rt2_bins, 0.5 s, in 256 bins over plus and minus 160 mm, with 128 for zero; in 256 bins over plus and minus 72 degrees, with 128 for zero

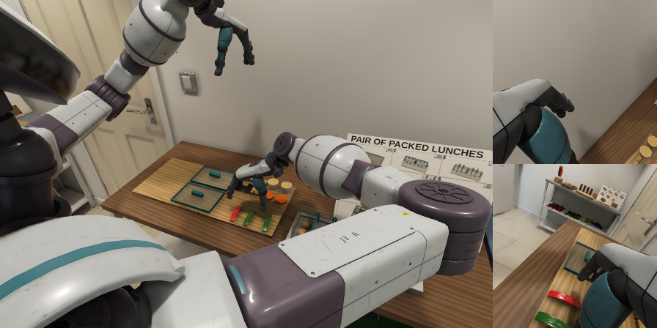R 587 106 82, -19 4 -98, -27 96 9, 72, tips 22 -5 153, 21 121 155, 9 54 93. L 720 240 488, 0 0 -100, -100 0 0, 119, tips 22 14 152, 30 -130 154, 6 -130 154. Base. Camera 88 -388 716, 59 57 -57, 66 -75 -6

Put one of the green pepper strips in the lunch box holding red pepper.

0 128 128 128 128 128 128 80 128 122 127 129 134 126 128 128 128 128 128 128 128 128 128 0 128 128 128 128 128 128 128 128 128 128 128 128
